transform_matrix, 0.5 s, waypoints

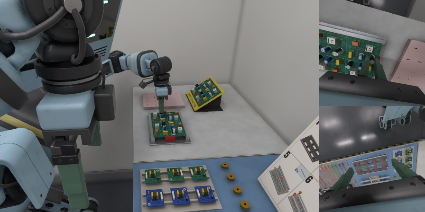R 317 -385 347, 0 0 -100, 0 100 0, 110. L 494 297 57, 1 0 -100, 0 100 0, 15. Base. Camera 392 -643 570, 9 88 -47, 100 -10 1
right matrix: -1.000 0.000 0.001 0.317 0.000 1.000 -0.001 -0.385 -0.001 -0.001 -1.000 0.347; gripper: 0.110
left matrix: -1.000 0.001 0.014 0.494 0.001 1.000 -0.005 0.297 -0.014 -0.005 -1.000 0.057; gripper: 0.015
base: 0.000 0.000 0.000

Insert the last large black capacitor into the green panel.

left matrix: -1.000 0.001 0.011 0.494 0.001 1.000 -0.004 0.297 -0.011 -0.004 -1.000 0.053; gripper: 0.030
